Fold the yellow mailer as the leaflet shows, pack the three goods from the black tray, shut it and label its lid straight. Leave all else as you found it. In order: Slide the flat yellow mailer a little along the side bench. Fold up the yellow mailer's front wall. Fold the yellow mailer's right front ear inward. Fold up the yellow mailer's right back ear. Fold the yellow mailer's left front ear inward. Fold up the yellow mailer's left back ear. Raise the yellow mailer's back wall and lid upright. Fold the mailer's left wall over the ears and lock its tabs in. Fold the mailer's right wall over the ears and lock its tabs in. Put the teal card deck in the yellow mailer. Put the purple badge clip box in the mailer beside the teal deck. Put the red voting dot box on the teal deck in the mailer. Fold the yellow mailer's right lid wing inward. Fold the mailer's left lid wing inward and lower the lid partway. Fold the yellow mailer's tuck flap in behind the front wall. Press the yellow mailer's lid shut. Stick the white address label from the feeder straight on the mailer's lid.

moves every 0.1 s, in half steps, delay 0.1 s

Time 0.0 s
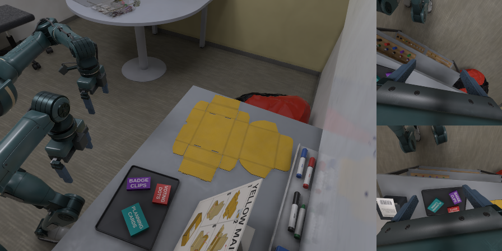C546 R428655356500600500519499598110e399611287 L422661428500600499518501598110e372619482

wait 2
B500502499
B501505499
B502507499
B502508498
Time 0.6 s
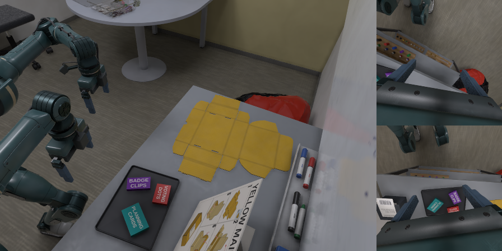C546 R428655357500600500519499598110e400611288 L423661430500600499518501598110e373619483

B502510497
B503513496
B504515496
B504516496
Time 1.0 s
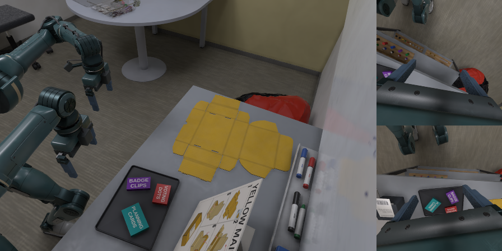C546 R431655361500600500520499598110e401611292 L426661433500600499519501598110e377619488

B504518495
B505520495
B506522494
B506524494
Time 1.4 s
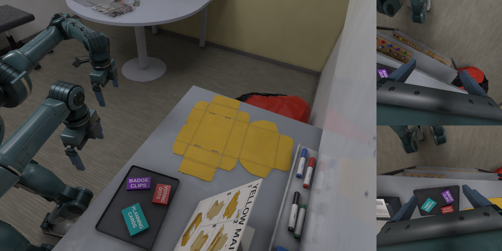C546 R435655367500600500522499598110e404611299 L431661440500600499521501598110e382619495

B506526493
B506527493
B507528493
B507529492
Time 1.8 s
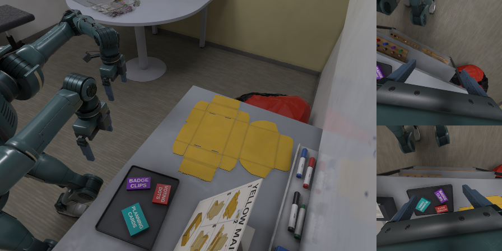C546 R440655376500600500524499597110e408611309 L438661449500600499523501597110e390619505

B507531492
B508533492
B508534491
B509535491
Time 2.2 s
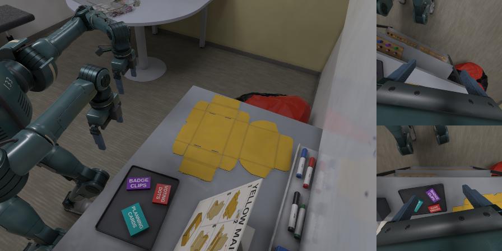C546 R446655387500600500526499596110e413611320 L446661459500600499525501597110e400619517

B509535491
B509536490
B509537490
B509538490
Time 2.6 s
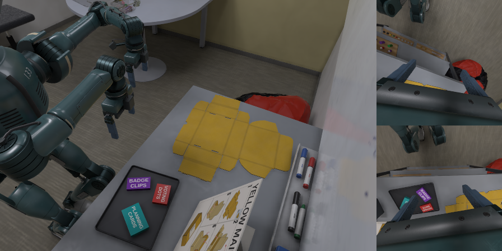C546 R454655398500600500529499596110e419611332 L456661471500600499528501596110e412619529

B509539490
B509539490
B510539490
B510540489
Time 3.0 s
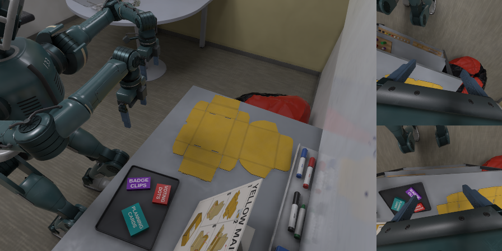C546 R463655410500600500532499595110e425611346 L467661483500600499531501595110e425619543

B510540489
B510539490
B510539490
B509539490
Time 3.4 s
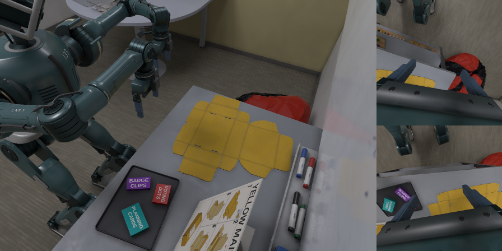C546 R472655422500600500535499594110e433611359 L479661494500600499534501594110e439619556

B509540490
B509539490
B510538490
B510537490
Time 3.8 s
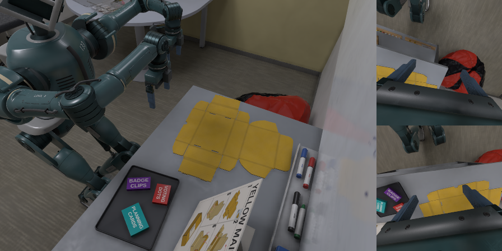C546 R482655434500600500538499592110e440611372 L491661506500600499537501593110e452619568

B509536490
B508536491
B508535491
B508534491
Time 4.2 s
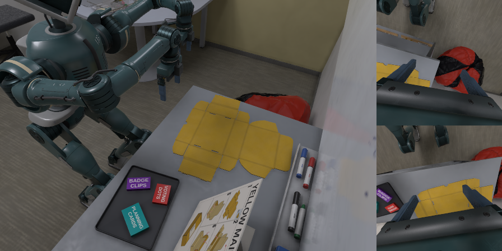C546 R491655444500600500541500591110e447611383 L502661516500600499540501592110e465619580

B508532491
B508531492
B507530493
B507529493
